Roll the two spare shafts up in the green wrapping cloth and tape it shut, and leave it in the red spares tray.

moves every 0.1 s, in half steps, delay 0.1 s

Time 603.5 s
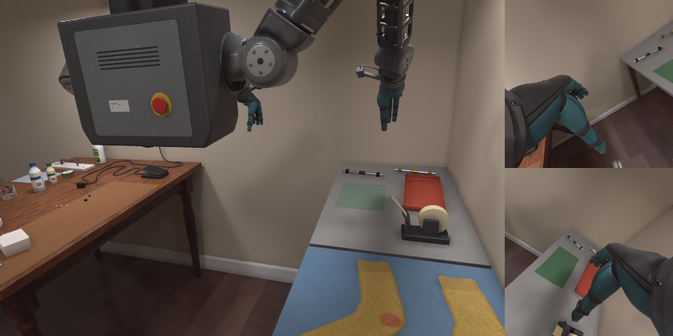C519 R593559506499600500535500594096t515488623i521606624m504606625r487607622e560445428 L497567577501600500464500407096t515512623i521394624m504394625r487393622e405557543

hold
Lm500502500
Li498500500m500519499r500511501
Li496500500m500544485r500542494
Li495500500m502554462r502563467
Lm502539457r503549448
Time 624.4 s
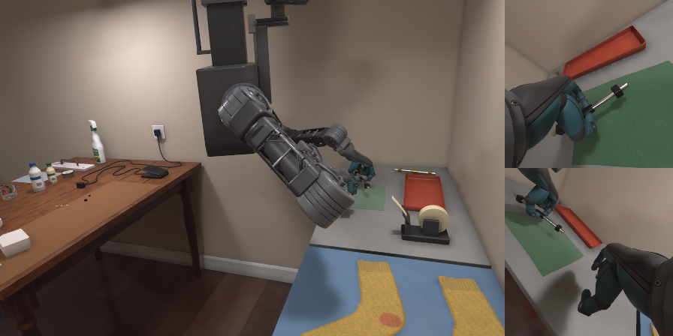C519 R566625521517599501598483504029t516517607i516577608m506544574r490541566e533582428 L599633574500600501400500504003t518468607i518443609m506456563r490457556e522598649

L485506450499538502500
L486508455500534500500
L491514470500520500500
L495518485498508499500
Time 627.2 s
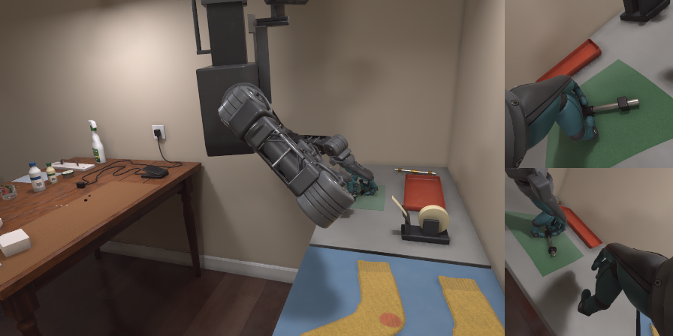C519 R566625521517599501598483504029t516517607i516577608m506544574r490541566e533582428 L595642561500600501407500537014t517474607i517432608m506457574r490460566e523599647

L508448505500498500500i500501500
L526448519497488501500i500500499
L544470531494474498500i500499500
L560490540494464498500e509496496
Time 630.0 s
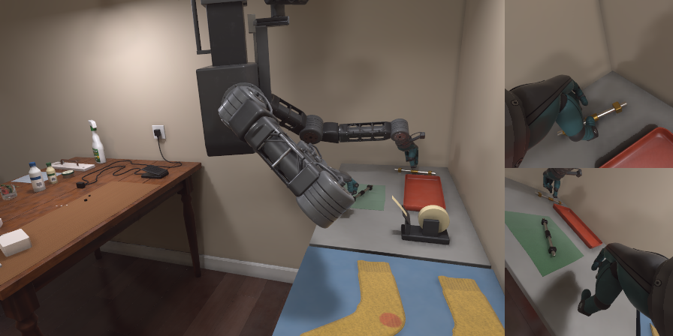C519 R566625521517599501598483504029t516517607i516577608m506544574r490541566e533582428 L668634609520597488447500415015t517474607i517432608m506457574r490460566e556585617

L499520502
L499538502
L498542499
L498534499500502500500t501495500i501505500
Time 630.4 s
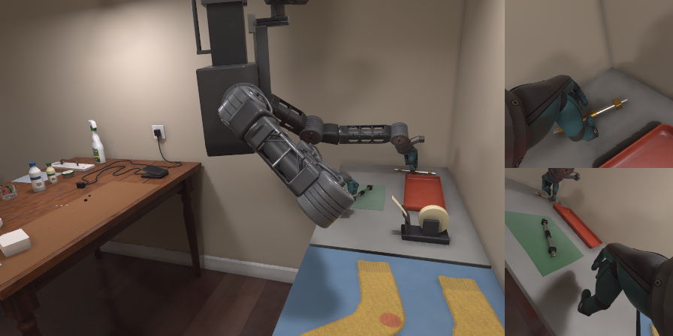C519 R566625521517599501598483504029t516517607i516577608m506544574r490541566e533582428 L668638609520597488447500415015t517474607i517432608m506457574r490460566e556585617

L500524500
L500514500i500505500
L498510499t500502500i500505500
Li500505500
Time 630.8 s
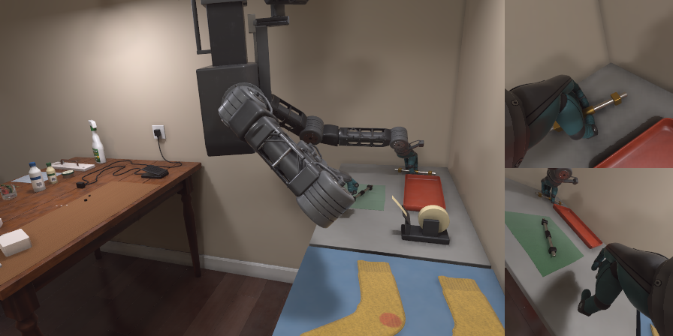C519 R566625521517599501598483504029t516517607i516577608m506544574r490541566e533582428 L668642609520597488446500416009t517471607i518437608m506456573r490460566e556586615

Lt500502500i501505500
Li501505500
Li501505500
Li500505500
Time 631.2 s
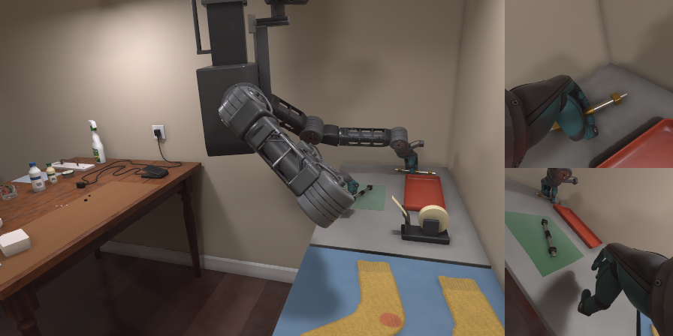C519 R566625521517599501598483504029t516517607i516577608m506544574r490541566e533582428 L668642609520597488446500416008t517472606i519443608m506457572r490460566e556586615

L497508498t500498500i500501499
Lt501494498i501504497m500500499r500499498
Lt501490497i502507495m500500497r500500497
Li501508495m500500497r500500497
L498504499m500500497r500500497
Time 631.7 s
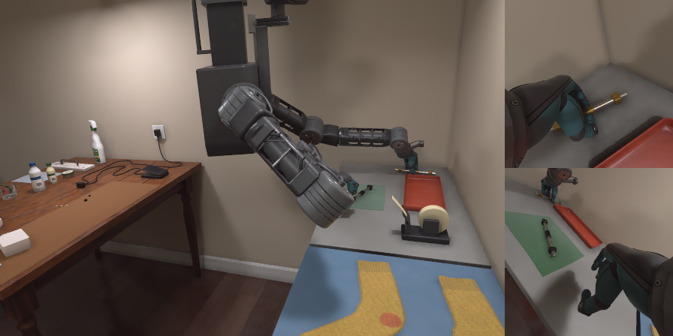C519 R566625521517599501598483504029t516517607i516577608m506544574r490541566e533582428 L668642609520597487446500416005t518470606i519445608m506456572r490459565e556586615

L499488502t500495497m500500497r500500497
L497468501m500500497r500500497
L494442498m500500497r500499497
L485430493500502500500e491504530
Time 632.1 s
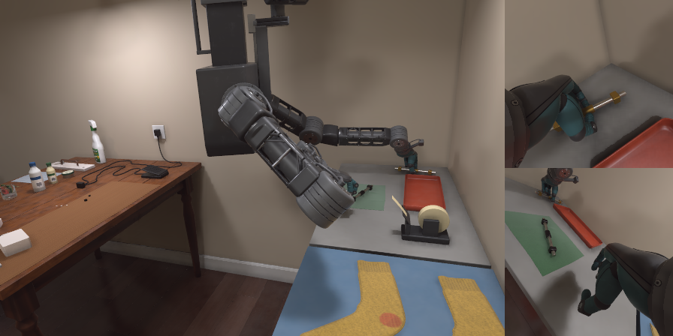C519 R566625521517599501598483504029t516517607i516577608m506544574r490541566e533582428 L668640609520597488446500416003t518467606i518443608m506456567r490460560e556586616

L466450483500514500500i502510494m500500497r500499497e472520544
L443476473500530500500
L424496466499538502500
L420502461499538502500t499496497m500499499r500499499
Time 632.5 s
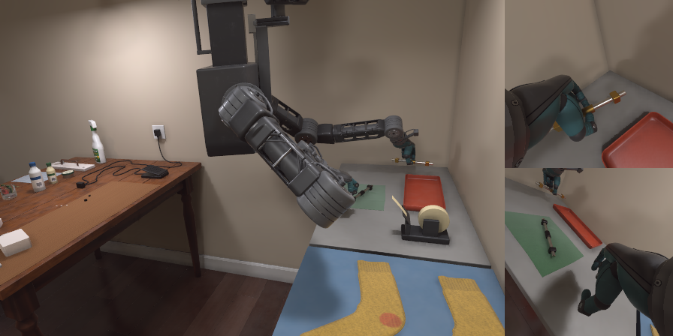C519 R566625521517599501598483504029t516517607i516577608m506544574r490541566e533582428 L661630605519597486438500422003t518467606i518443608m507456564r490458557e550590625

L420504458500538500500
L420504458500538500500
L417506459499538502500e444514550
L419504460499538502500
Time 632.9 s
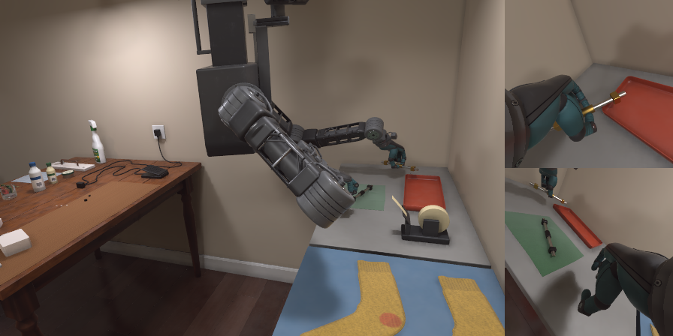C519 R566625521517599501598483504029t516517607i516577608m506544574r490541566e533582428 L644630597514597482419501441004t518467606i518442609m507455563r490457556e537598635

L420504461499538502500
L420506458499540502500
L418506457500540500500
L420504458500538500500
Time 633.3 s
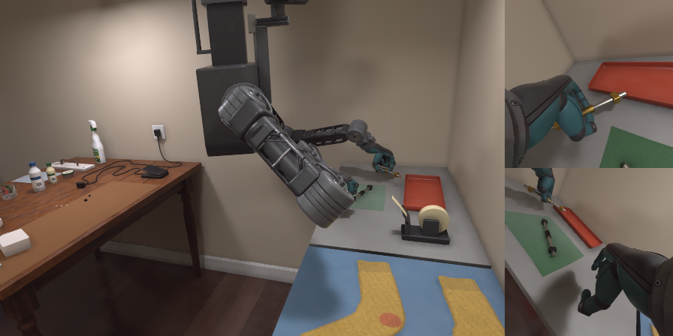C519 R566625521517599501598483504029t516517607i516577608m506544574r490541566e533582428 L628631589509597479407500463004t518467606i518442609m507455563r490457556e526599644

L422504459499538502500
L422504459499538502500e467486536
L419504460499538502500e470484536
L419504460499538502500e472486532
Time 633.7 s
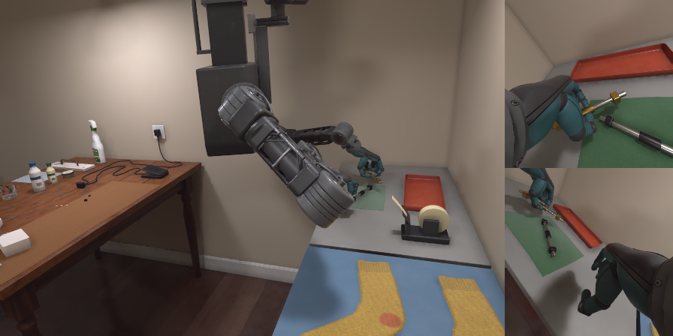C519 R566625521517599501598483504029t516517607i516577608m506544574r490541566e533582428 L609632579502597477400501493004t518467606i518442609m507455563r490457556e517598652

L420504458499538502500e476486527
L420506458500538500500e479486525
L423506460500536500500
L430510465499534502500
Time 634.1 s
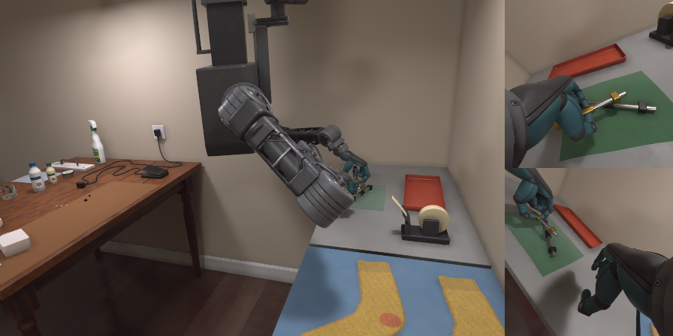C519 R566625521517599501598483504029t516517607i516577608m506544574r490541566e533582428 L591633571496597478402501521004t518467606i518442609m507455563r490457556e512595658

L456514476499522502500
L482518491
L497514498
hold
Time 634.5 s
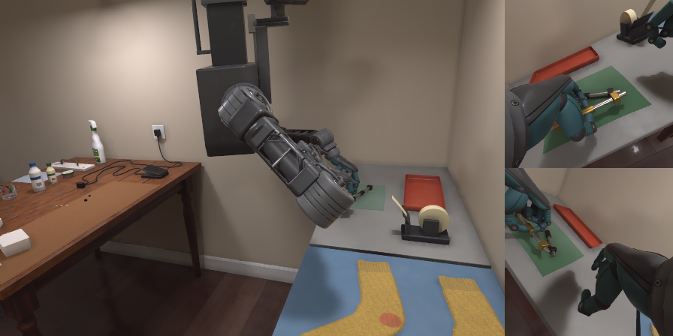C519 R566625521517599501598483504029t516517607i516577608m506544574r490541566e533582428 L581636566492597479407500536004t518467606i518442609m507455563r490457556e509594660

hold
hold
hold
L500512500
L498524499
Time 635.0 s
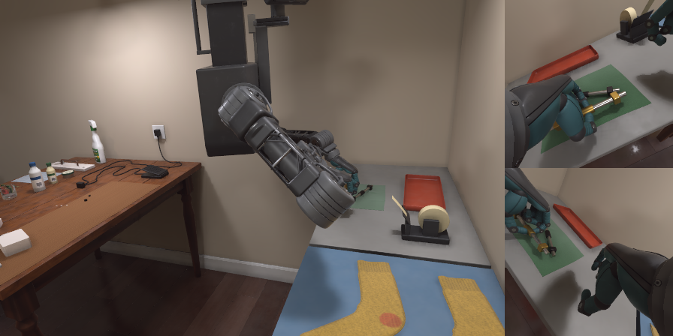C519 R566625521517599501598483504029t516517607i516577608m506544574r490541566e533582428 L581637565492597478407500536004t518467606i518442609m507455563r490457556e509594660

L497524498
L498516499t500497498i502508496
L500508500t500499499i501503499
Lt500501500i500499500
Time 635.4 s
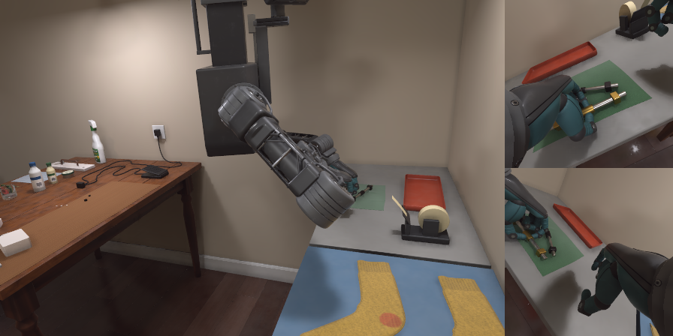C519 R566625521517599501598483504029t516517607i516577608m506544574r490541566e533582428 L581642565492597478407500536004t518467607i519442609m507455563r490457556e508595659

Lt500504501i499497500
Lt500505501i499496499
Lt499509501i498490499m500501505r500502504
Lt500504500i499492499m500500506r500503506
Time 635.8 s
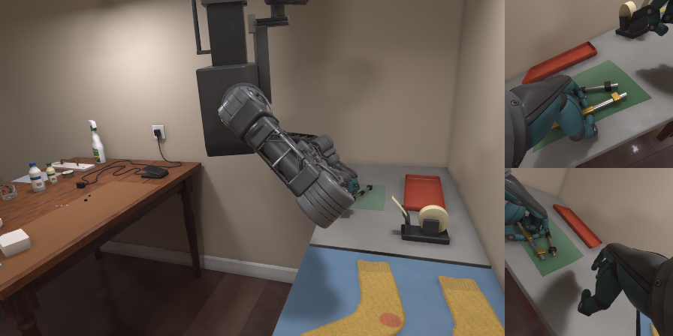C519 R566625521517599501598483504029t516517607i516577608m506544574r490541566e533582428 L581642565492597478407500536011t517472608i518438608m507455563r490457556e508595659

Lt500501499i500496500m500500506r500502506
Lm500500506r500500506
Lt500499499i500501500m500501505
hold
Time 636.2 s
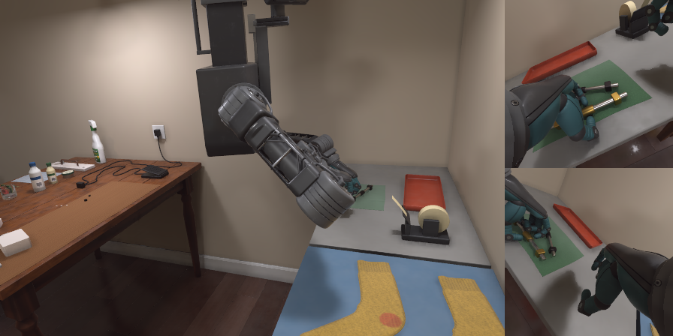C519 R566625521517599501598483504029t516517607i516577608m506544574r490541566e533582428 L581642565492597478407500536016t517475607i517432608m507456572r490460564e508595659

Lr500500501
Lm500500502
hold
L500502500m499500502
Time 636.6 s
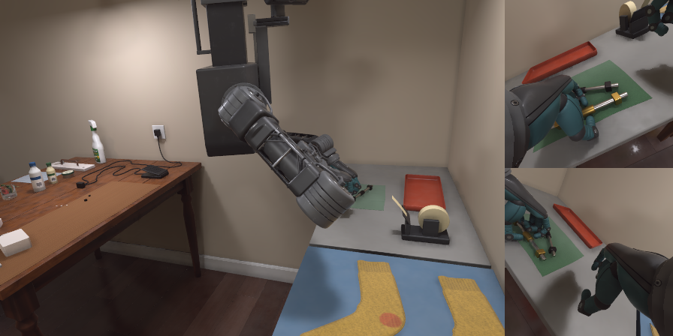C519 R566625521517599501598483504029t516517607i516577608m506544574r490541566e533582428 L581642565492597478407500536015t517474606i517432608m507457573r490460566e508595659

hold
L500484500
L503458499
L514452497504508498500m500500499
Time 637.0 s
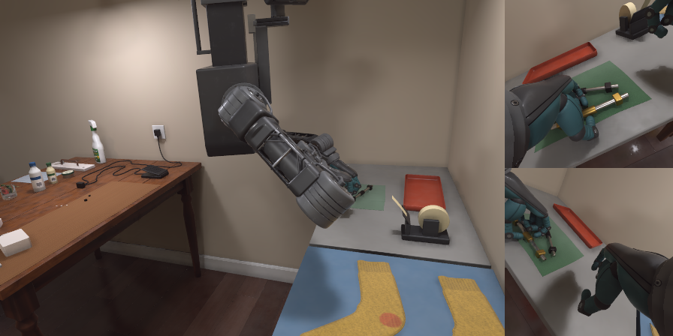C519 R566625521517599501598483504029t516517607i516577608m506544574r490541566e533582428 L581640565491597478407500536015t517474606i517432608m506457575r490460566e508595659

L524470492510520495500
L533488485514526493500
L539496484514528490500
L539500487514530490500
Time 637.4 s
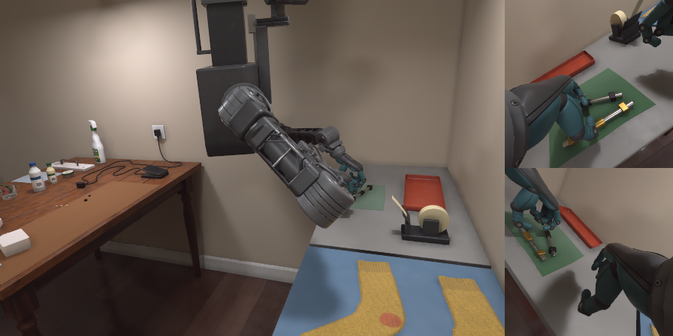C519 R566625521517599501598483504029t516517607i516577608m506544574r490541566e533582428 L586634563493599487413501549015t517474606i517432608m506457574r490460566e515594658

L539500487515530491500
L535506487515526491500
L527514487512522493500
L516526494506514494500
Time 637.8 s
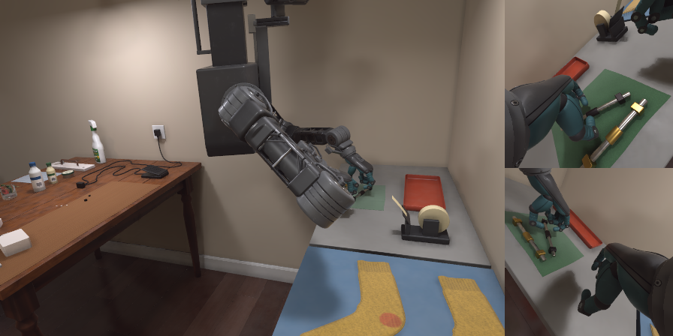C519 R566625521517599501598483504029t516517607i516577608m506544574r490541566e533582428 L594635561499600498425500566015t517474606i517432608m506457574r490460566e524593653

L508536498502506497500t500499500i500502500
L502534501t500495500i500505500
L500524500i500505500
L500510500i501506500
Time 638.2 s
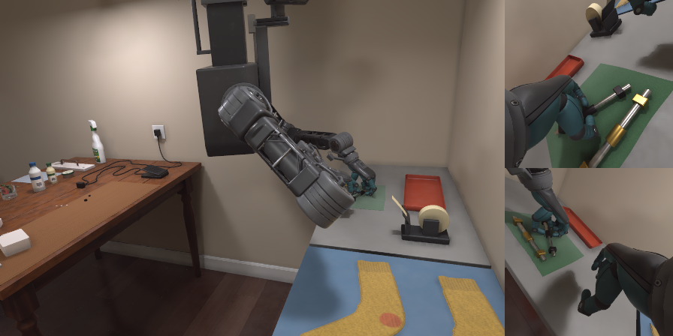C519 R566625521517599501598483504029t516517607i516577608m506544574r490541566e533582428 L596641561501600500428500569010t517471606i517435608m506457574r490460566e526594651

L500504500t500502500i501506499
Lt500504500i501505500
Lt500503500i500505500
Lt500498499i500501499
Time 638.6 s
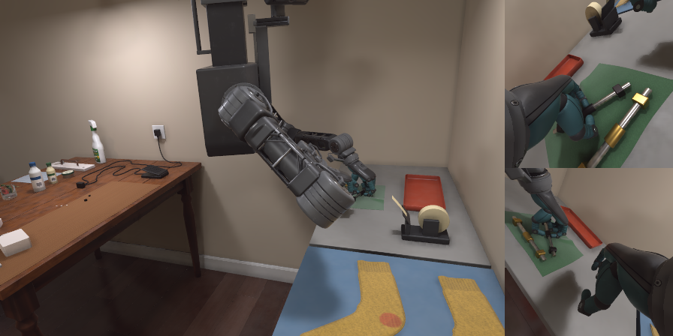C519 R566625521517599501598483504029t516517607i516577608m506544574r490541566e533582428 L596642560501600500428501569008t517472606i519441608m506457574r490460566e525595651

Lt500494499i500503498m501500498r500500498
Lt501492498i501505497m501500497r500500497
Lm500500497r500500497
Lt501494498i501506498m500500497r500500497
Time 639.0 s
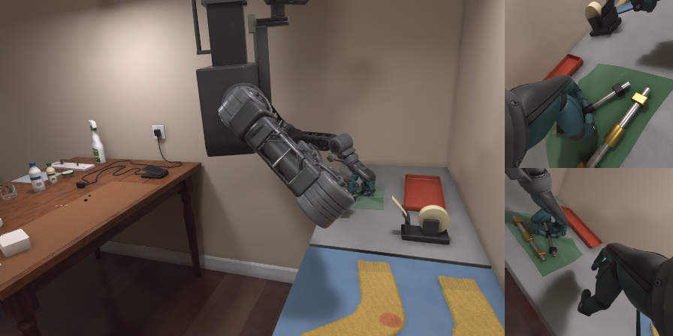C519 R566625521517599501598483504029t516517607i516577608m506544574r490541566e533582428 L596642561501600500428500569004t518468606i519442607m507457572r490460563e525595651

L500498500500498500500m500500497r500500497
L500496500499492502500m500500497r500500497
L500494500499484502500t500495497i501507497m500500497r500499497
L498496499500478500500
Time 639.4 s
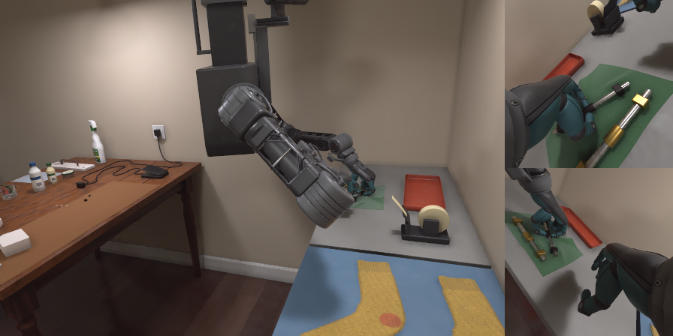C519 R566625521517599501598483504029t516517607i516577608m506544574r490541566e533582428 L596642561500600500425500566003t518467606i518442608m507457568r490460560e525595651

L498496499500474500500t500495497i501508496m500500497r500499498
L498498499500472500500
L500498500500472500500m500499498r500499498
L500498500500472500500
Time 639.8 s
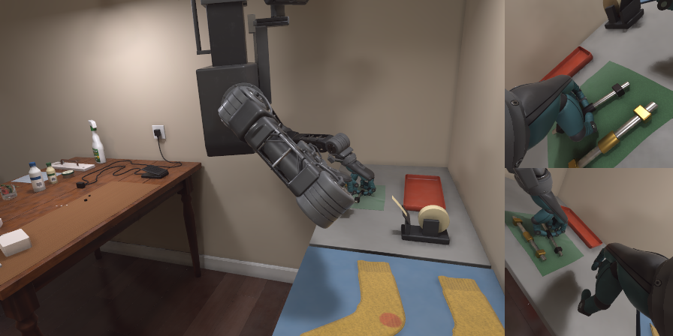C519 R566625521517599501598483504029t516517607i516577608m506544574r490541566e533582428 L596641561500600500414500551003t518467606i518442608m507457564r490458557e523598649

L500500500501476498500
L498502499501484498500m500499499r500499499
L498504499500492500500t500497498i501505498
Lt500499500i500501500m500501500r500500501
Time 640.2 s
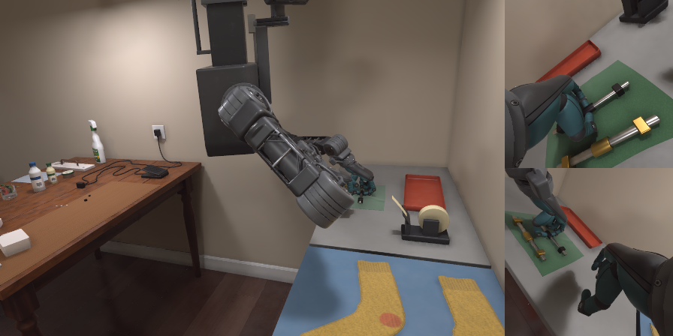C519 R566625521517599501598483504029t516517607i516577608m506544574r490541566e533582428 L595642560500600500407500537004t518467606i518442608m507455563r490457555e521601645

Lt500502500i500498500m500501501r500501501
Lt500504500i500496500
Lt500508500i499491499m500500502r500501502
Lt500508501i499491499m500500506r500501505
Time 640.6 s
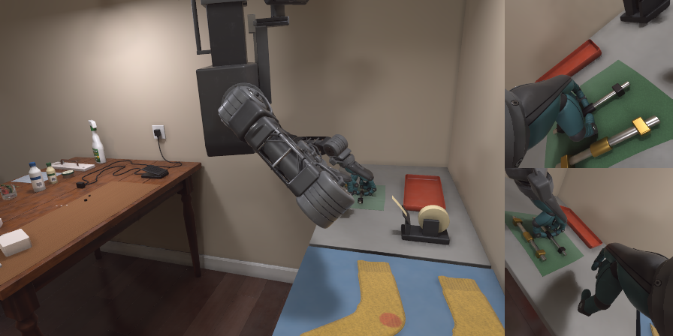C519 R566625521517599501598483504029t516517607i516577608m506544574r490541566e533582428 L595642560500600500407500537008t518470606i518438608m507456564r490458556e520601645

Lt499502500i499494500m500500506r500502506
Li500499500m500500506r500501506
Li500501500m500500505r500501504
Lt500498499i500502499r500500503
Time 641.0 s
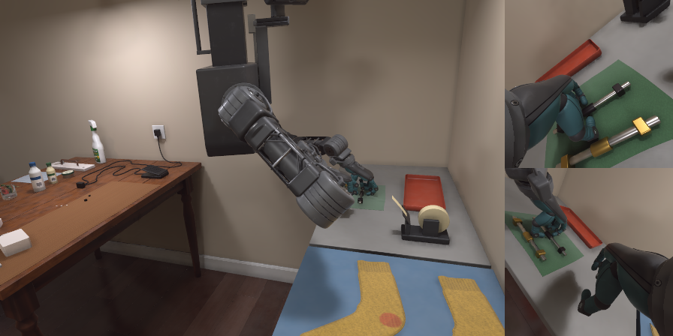C519 R566625521517599501598483504029t516517607i516577608m506544574r490541566e533582428 L595642561500600500407500537016t517474607i517431608m507456571r490460564e521601645

Lt500499500i500501500
hold
hold
R507506519 L499474502t500504500i500496500e510490506
R515514540501502498500 L497452508t499507500i499494500
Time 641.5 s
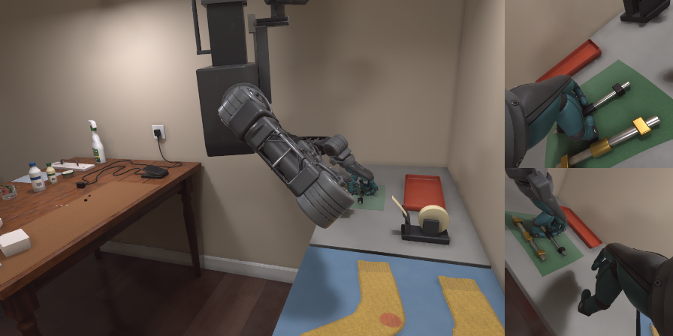C519 R566625521517599501598483504029t516517607i516577608m506544574r490541566e533582428 L595642561500600500407500537014t517473607i517432608m507456574r490460566e521601645

R522516562508510495500 L493456526490504496500t499510501i499491500
R524514574516518494500e522542573 L483476541479508492500t499507500
R521512587520522491500e522546585 L473490554473512490500
R523512591521524490500e515546592 L473494557469514490500
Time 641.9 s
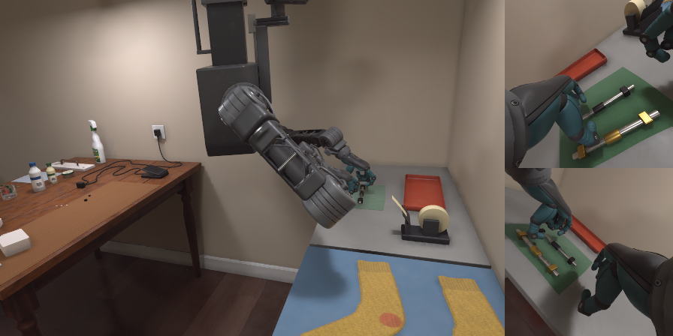C519 R571628535520598507598480494029t516517607i516577608m506544574r490541566e537589439 L593634566504599490409507540029t516483607i516423608m507456574r490460566e518597653

R527516588521526490500e507544593 L477500554469514490500
R523520579520524491500e501536584 L479506548471512489500
R514532549513514494500 L485524531483506494500
R510538518 L497536512492502497500
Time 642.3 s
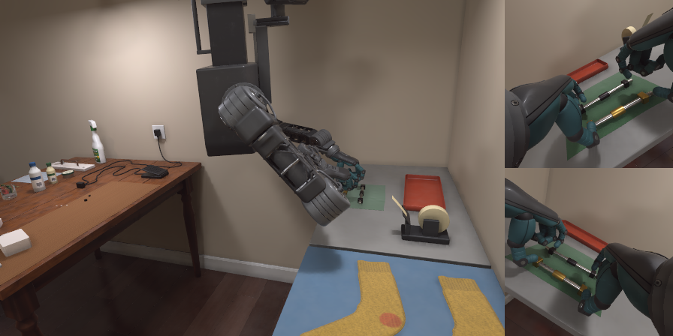C519 R575631552528595516594476476029t516517607i516577608m506544574r490541566e539598458 L589634575509595471413522545029t516484607i516422608m507456574r490460566e505584670

R517530492 L514530493
R527514487 L526514488
R535504487 L534504488
R535502487 L535502487
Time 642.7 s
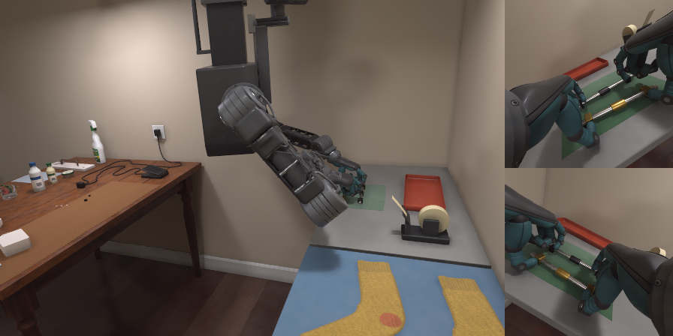C519 R580637553529594517593476474029t516517607i516577608m506544574r490541566e538599460 L592639576510594468414524545029t516484607i516422608m507456574r490460566e505585669

R533500485e510486488 L534500484
R532500487 L532498487
R525500490 L524500492
R516500494 L515500495
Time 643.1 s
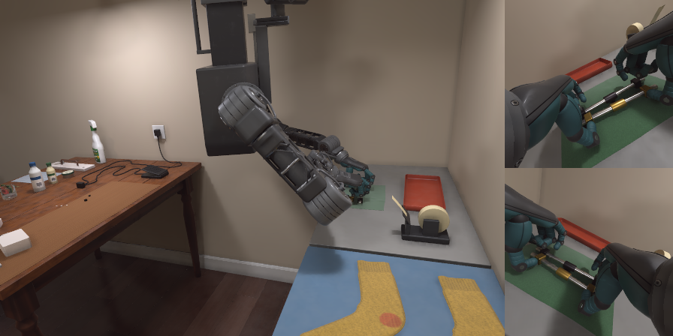C519 R587637550529594517593476474029t516517607i516577608m506544574r490541566e540597457 L599639573510594468414524545029t516484607i516422608m507456574r490460566e510588665

L507500497
hold
hold
R500500500
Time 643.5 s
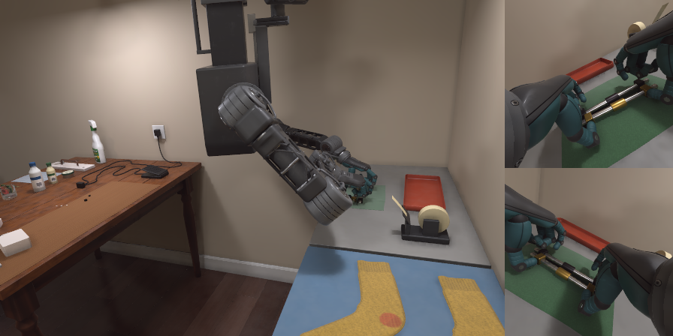C519 R588637549529594517594476474029t516517607i516577608m506544574r490541566e540596456 L600639572510594468414524545029t516484607i516422608m507456574r490460566e512589664

R500496500 L500496500
R497474501 L499474502
R498454499500498500500t501505500i501495500 L498454503502502501500t501495500i501505500
R507460493496488502500t501507499i501494499m500500499r500500499 L508460503504512500500t500498500i500502500
R517478485491478506500t500504500i500496500m501500500r500499500e519468470 L522478500510522499500t500495499i500504499m500500498r500500498
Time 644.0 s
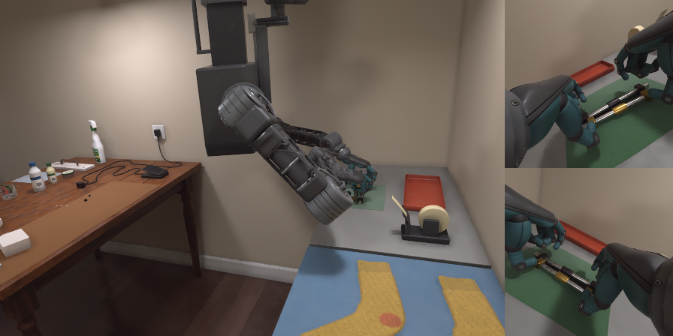C519 R588632549529594517594476475027t516518607i516576608m506544574r490541566e541595456 L600634573510594468414524545028t516483607i516424608m507456574r490460566e512587665

R527492477487472509500t500505498i501494498m500500499r500500499 L534492498513530499500t500501500i500501500m499500500r500500501
R531498474487468509500t500499500i500501500m500500501r500500501 L540500500515532498500t500499499i500503499r500500499
R531502474489466510500t500502499i500496499m500500499r500500499 L542502501515532498500t501499500i500501500m500500501r500500501
R531502474489468510500t500497501i499503501m500500501r500500501 L539502499515532498500t500499500i500502500
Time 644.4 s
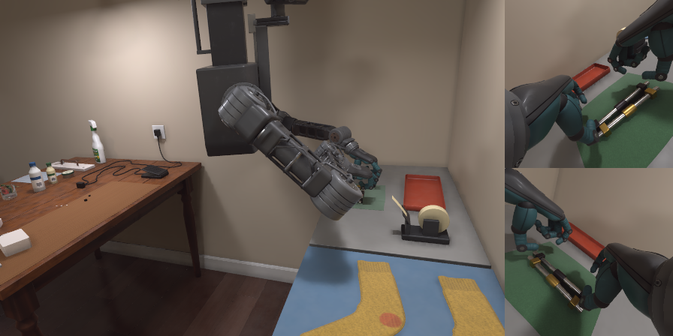C519 R592629546522596515597479491018t516524606i517570607m506544574r490540565e544588449 L605632573506596474423521560024t516480606i517427607m506456573r490460566e522582665

R531502474489468510500 L540502497514534500500i500500501
R531502474487468509500e513456468 L540502500515534498500
R533502474487468509500 L540502500515532498500
R532502476489468510500 L539502499514532497500
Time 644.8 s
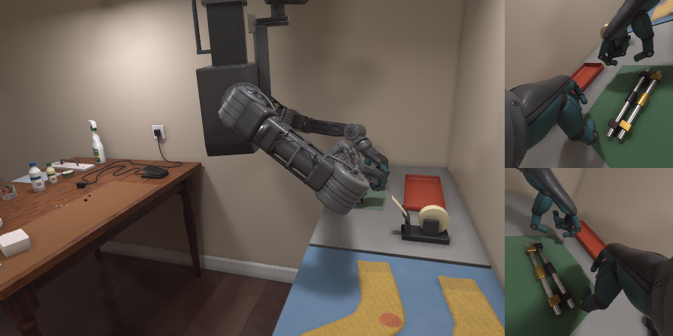C519 R597630540513599510598485517021t516521607i517572607m506543575r490540566e546580441 L613632573502599484440514579022t516479606i517428608m506456574r490460566e533581659

R528504478489468510500 L536504499513532499500
R522506481490472508500 L532506499513528499500
R516510486494482506500 L522510500508518498500
R507516493 L510514499
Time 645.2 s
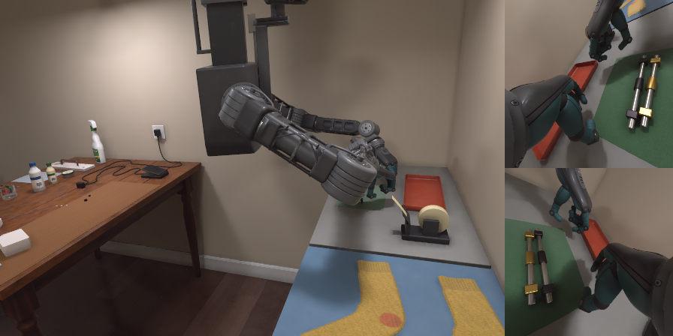C519 R604631535505600503591495542022t517521607i517573608m506544575r490540566e548573437 L622633573501600495462505592022t516479606i517428608m506456574r490460566e542580652

L501512503
L499506502
hold
hold
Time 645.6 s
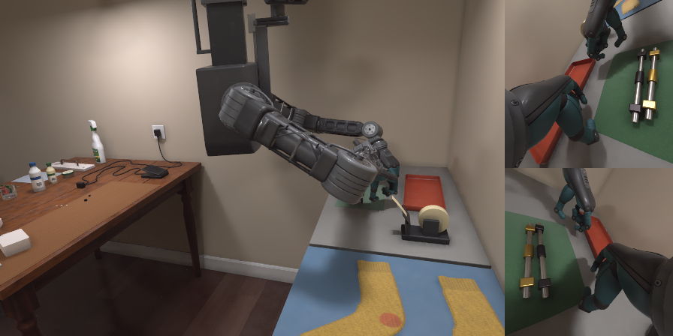C519 R605633534503600502589496545022t517521607i517573608m506544575r490540566e548573437 L623635574501600497465504594022t516479606i517428608m506456574r490460566e543580650

hold
R484500511505514496500 L498500499
R470498521510528492500
R461498527513534491500
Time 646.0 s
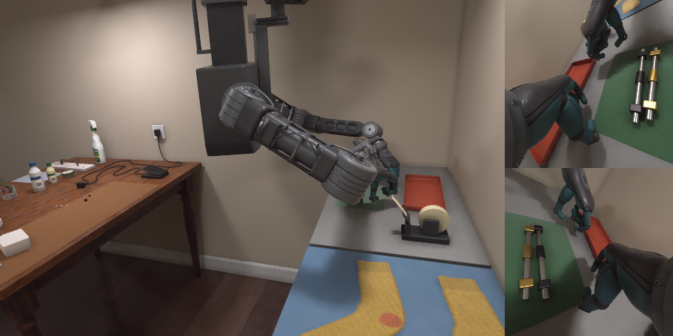C519 R605633534504600502590496544022t517521607i517573608m506544575r490540566e548574437 L623635574501600496465504594022t516479606i517428608m506456574r490460566e543580650

R461496527514534490500e489536521
R464496527514534490500
R464496527513534491500
R462496526511534490500
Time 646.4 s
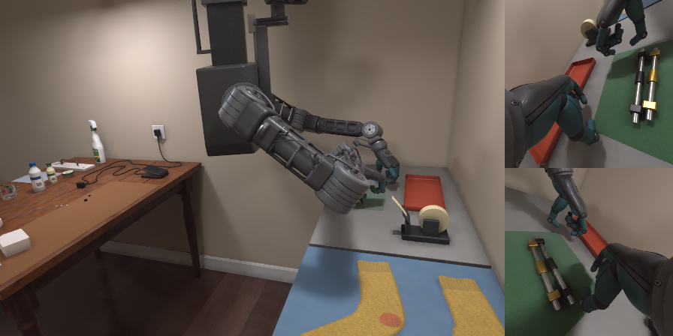C519 R596632540513599511598485517022t517521607i517573608m506544575r490540566e545582441 L623635573501600496465504594022t516479606i517428608m506456574r490460566e543580650

R461496527511534490500
R461496527513534491500
R464498527513532491500
R470510521510526492500e489530540
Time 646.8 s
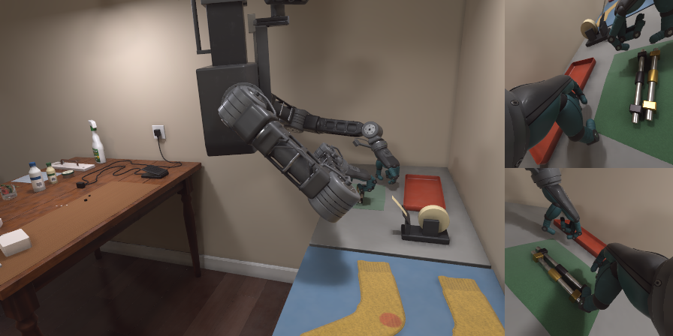C519 R589631546522596516597479490022t517521607i517573608m506544575r490540566e542591450 L623635573501600496465504594022t516479606i517428608m506456574r490460566e543580650

R479522515506520494500
R494532506502512497500
R503536499
R509524496
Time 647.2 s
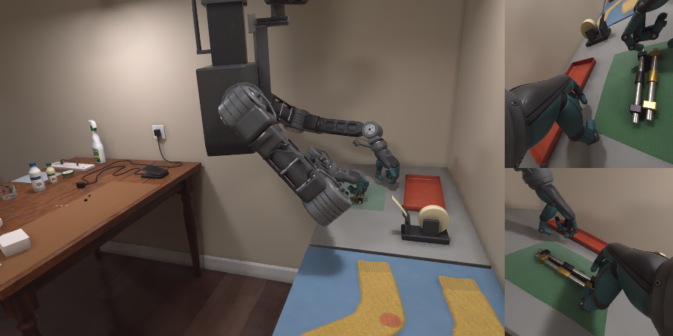C519 R585635549529594517594476474022t517521607i517573608m506544575r490540566e539597456 L623635573501600497465504594022t516479606i517428608m506456574r490460566e543580650

R513508494
R516500494
R513500494
R509502496
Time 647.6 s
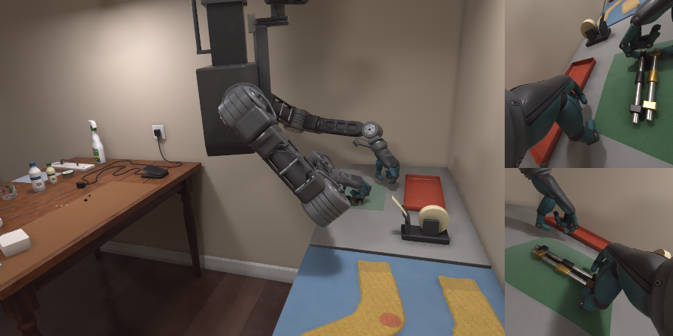C519 R587638548529594517594476474022t517521607i517573608m506544575r490540566e539597456 L623635573501600496465504594022t516479606i517428608m506456574r490460566e543580650

hold
hold
hold
R496472500e509492496
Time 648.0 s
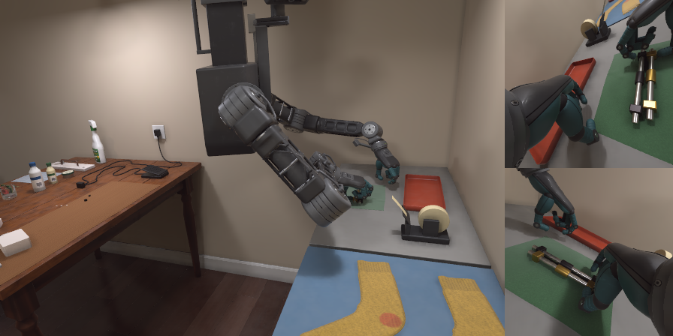C519 R588638548529594517594476474022t516521607i517573608m506544575r490540566e539597455 L623635573501600496465504594022t516479606i517428608m506456574r490460566e543580650

R497450498500498500500e514484493
R508456491496486502500
R520478484491474506500
R528492478487468509500 L501502498
